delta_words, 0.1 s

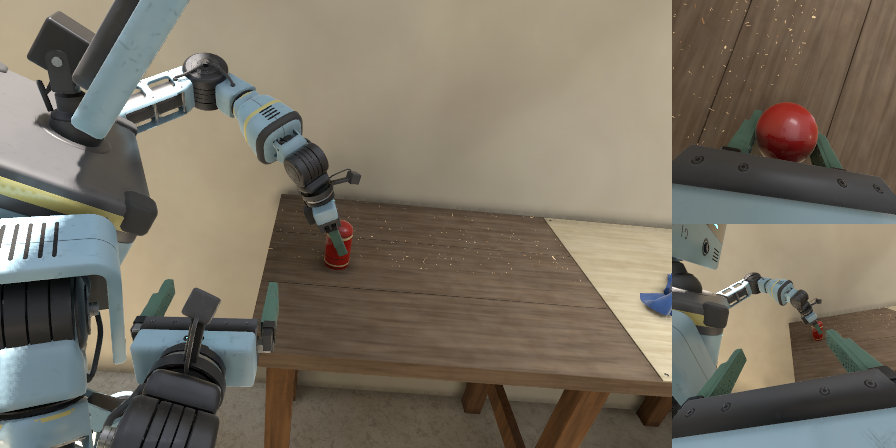R -100 361 430, 0 7 100, 100 -6 0, 110. L 65 587 911, 42 90 5, 12 0 -99, 58. Base. Camera 647, 5 51 86, 100 -10 0

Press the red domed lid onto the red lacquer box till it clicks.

R right 1 tipaway 0 L down 4 tipleft 1 close 10 B500500500
